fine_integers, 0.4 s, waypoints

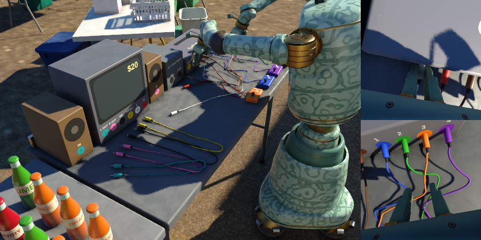R 565 -223 80, 38 0 -92, 1 -100 0, 32. L 658 -6 48, 34 -1 -94, 1 -100 2, 12. Base. Camera -147 1320 804, 46 -66 -59, -84 -55 -4
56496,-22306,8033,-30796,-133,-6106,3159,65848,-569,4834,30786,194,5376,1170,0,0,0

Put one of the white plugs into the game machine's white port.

56740,-22362,7841,-30811,-4,-6050,3160,67149,-529,4872,30691,332,5760,0,32,-1,0
